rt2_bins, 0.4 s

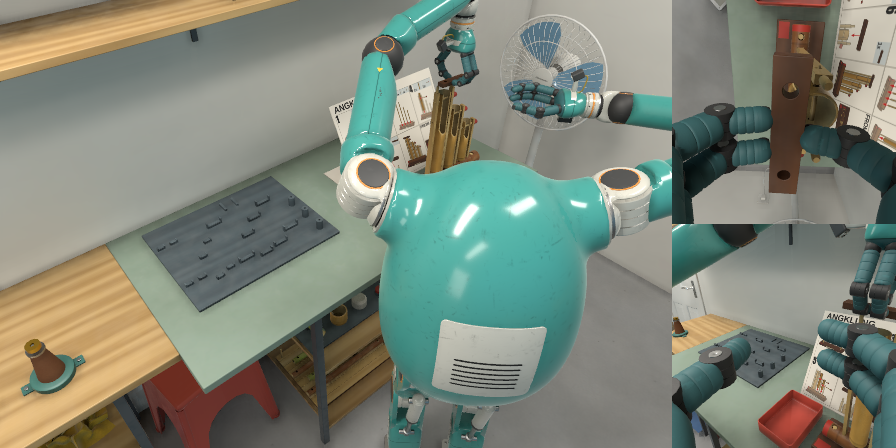R 382 -107 396, 9 100 1, 100 -9 1, 46, tips 0 -32 145, 12 31 147, -12 31 146. L 528 32 366, -4 1 -100, 72 70 -2, 16, tips 0 18 129, 12 -14 130, -12 -15 130. Base. Camera -737 197 961, 74 10 -66, 11 -99 -2

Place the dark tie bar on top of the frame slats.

0 128 128 128 128 128 128 161 128 128 128 128 128 128 128 128 128 132 124 125 129 126 126 253 128 128 128 128 128 128 128 128 128 128 128 128
